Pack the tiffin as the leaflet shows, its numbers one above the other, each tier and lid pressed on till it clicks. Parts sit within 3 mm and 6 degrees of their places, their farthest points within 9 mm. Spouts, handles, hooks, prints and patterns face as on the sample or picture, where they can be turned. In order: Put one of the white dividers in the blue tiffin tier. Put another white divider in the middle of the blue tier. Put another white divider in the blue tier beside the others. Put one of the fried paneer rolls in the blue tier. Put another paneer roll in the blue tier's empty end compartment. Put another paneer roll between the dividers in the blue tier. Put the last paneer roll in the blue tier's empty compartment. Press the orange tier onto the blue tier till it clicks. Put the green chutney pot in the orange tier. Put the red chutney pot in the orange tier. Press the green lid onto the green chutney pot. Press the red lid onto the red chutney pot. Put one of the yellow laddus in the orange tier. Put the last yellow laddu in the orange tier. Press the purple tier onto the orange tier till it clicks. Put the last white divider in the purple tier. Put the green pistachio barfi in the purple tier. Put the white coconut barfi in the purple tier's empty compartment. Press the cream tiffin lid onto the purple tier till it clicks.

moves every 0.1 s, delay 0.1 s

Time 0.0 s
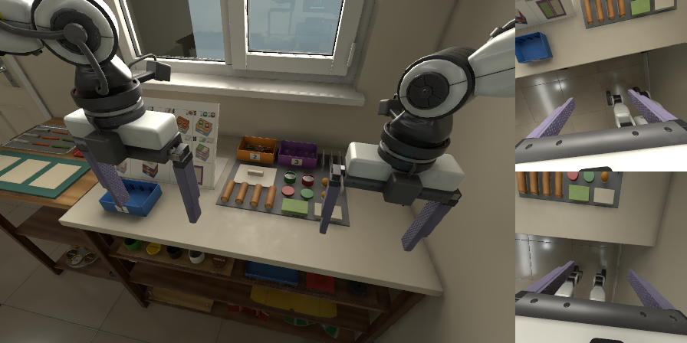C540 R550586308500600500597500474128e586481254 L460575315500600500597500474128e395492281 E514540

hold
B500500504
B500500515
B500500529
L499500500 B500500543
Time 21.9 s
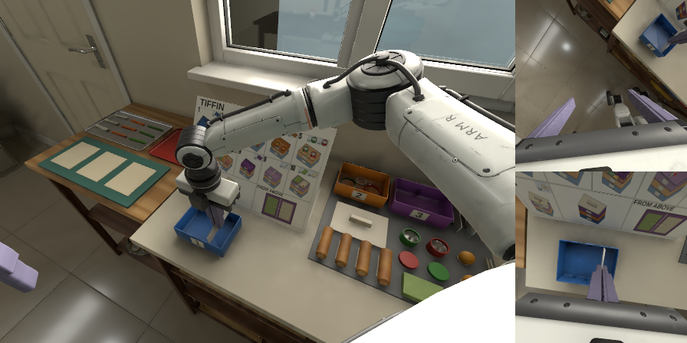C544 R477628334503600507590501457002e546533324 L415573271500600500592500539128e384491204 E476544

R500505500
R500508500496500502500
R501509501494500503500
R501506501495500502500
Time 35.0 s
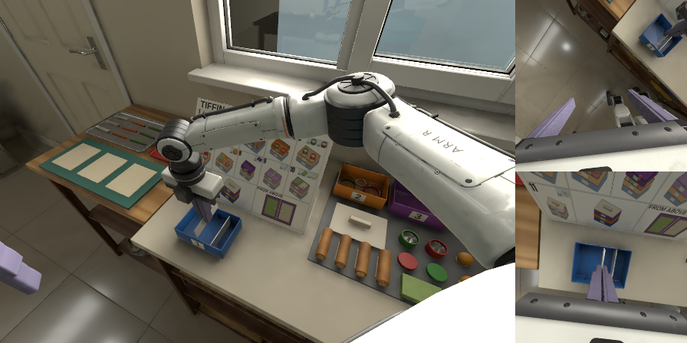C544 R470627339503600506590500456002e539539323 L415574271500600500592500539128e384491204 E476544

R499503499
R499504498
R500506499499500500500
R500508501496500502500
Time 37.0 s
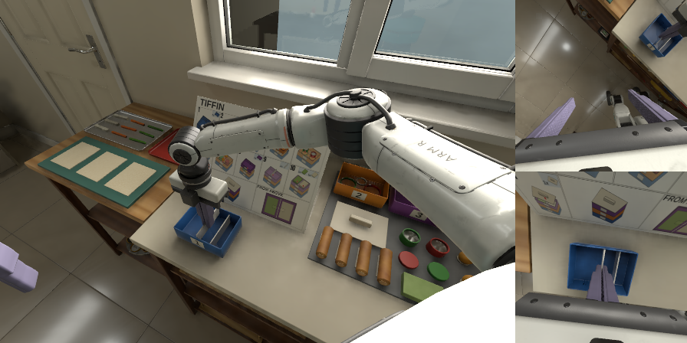C544 R469634339500600500590500456002e540544323 L415573271500600500592500539128e384491204 E476544

R500512500
R500513500
R500512500500500500511
hold
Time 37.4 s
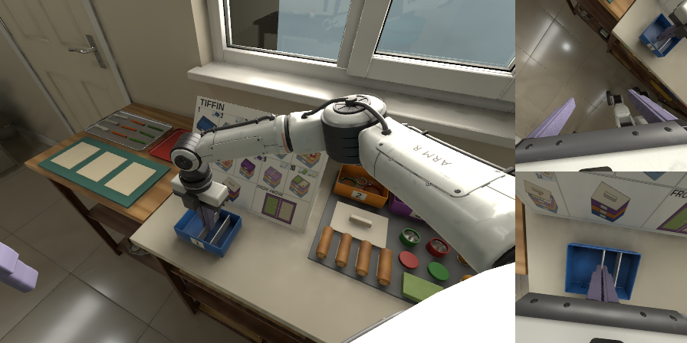C544 R469638339500600500590500456002e539547322 L415573271500600500592500539128e384491204 E476544

R501504500
hold
hold
hold
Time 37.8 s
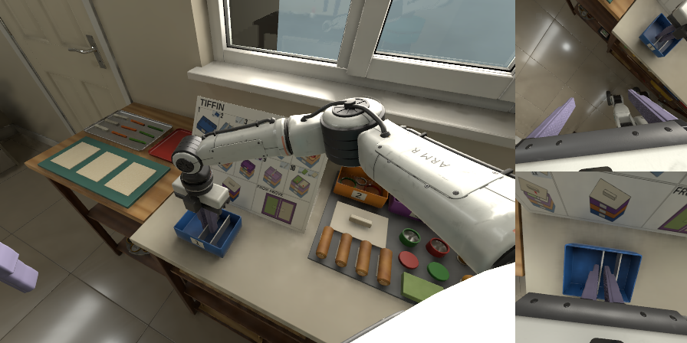C544 R470640339500600500590500456013e539548322 L415573271500600500592500539128e384491204 E476544

R499499500
R499499500
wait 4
R499500499
hold
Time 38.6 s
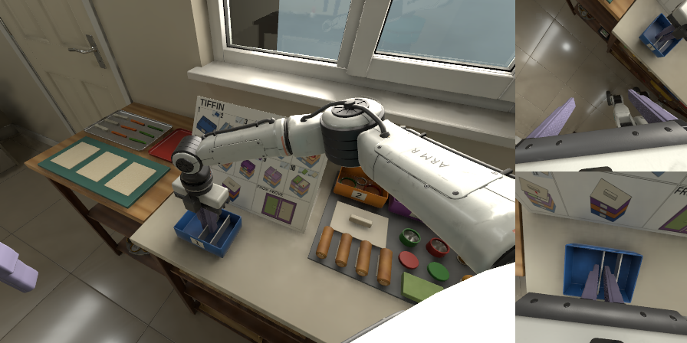C544 R470640339500600500590500456013e539548322 L415573271500600500592500539128e384491204 E476544

hold
hold
R500490500
R503480500
R514473501e518480507
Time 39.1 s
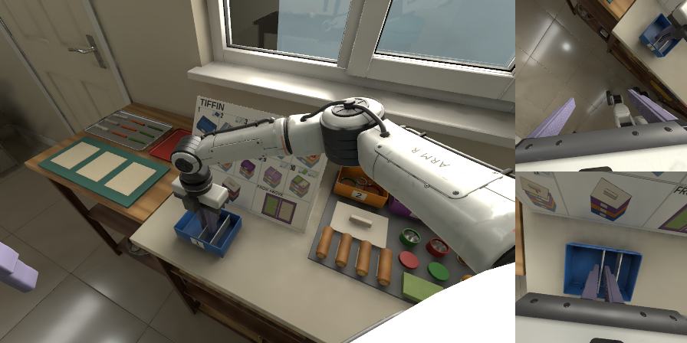C544 R469637339500600500590500456013e540545323 L415573271500600500592500539128e384491204 E476544

R528472501
R540474501
R547478502499500500503
R549481502
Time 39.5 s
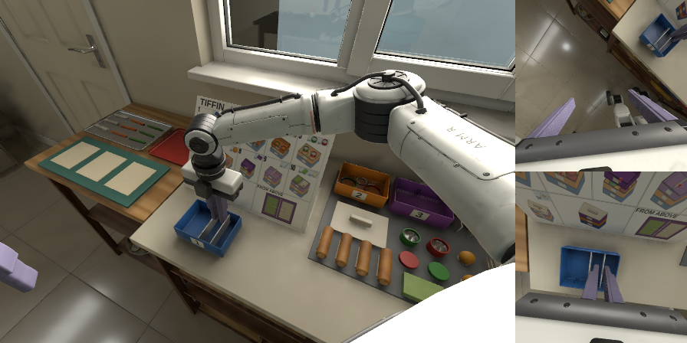C544 R481626339500600501590500456013e552538325 L415573271500600500592500539128e384491204 E476544

R550482501e548485497
R551484501
R552486502
R553489502
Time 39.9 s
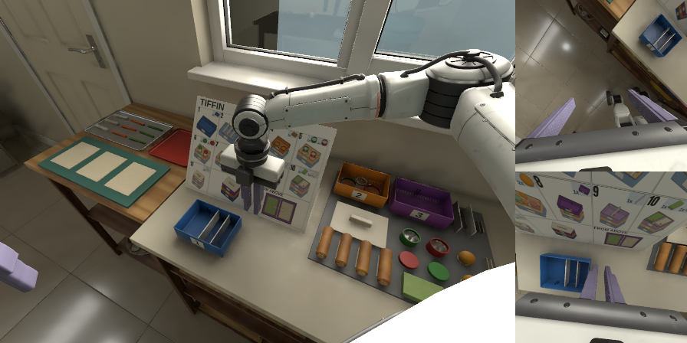C544 R506617339499600500590501456016e581532323 L415573271500600500592500539128e384491204 E476544

R553492502
R553495502e546496479
R553498501e544497476
R554499501
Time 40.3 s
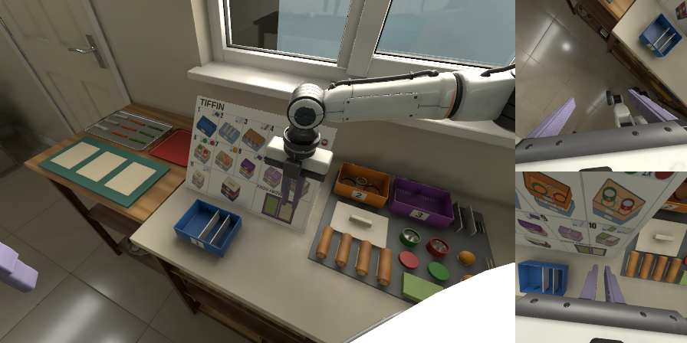C544 R527614340499600500590501456016e597531316 L415573271500600500592500539128e384491204 E476544

R554499502
R553499502
R553499502
R553499502
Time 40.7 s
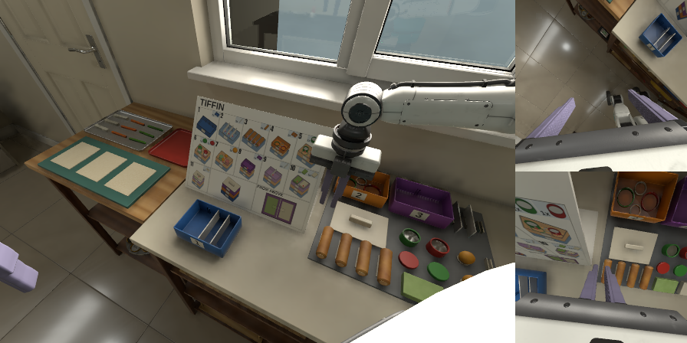C544 R554613340499600500590501456016e618533298 L415573271500600500592500539128e384491204 E476544

R554499502500501499500
R554499501
R553499501
R553499502
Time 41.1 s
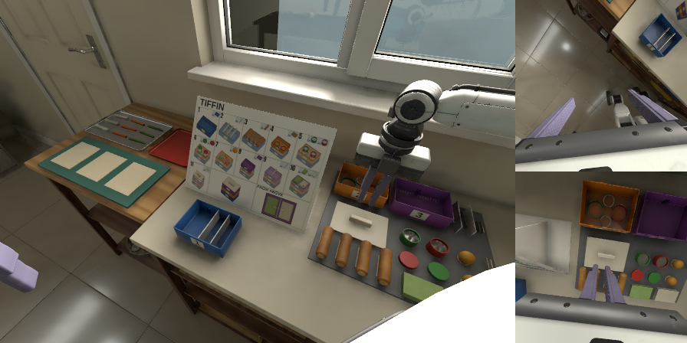C544 R575613341499600500589501455016e626535287 L415573271500600500592500539128e384491204 E476544

R553499502
R553500502e509505476
R553501502e507507478
R553503502
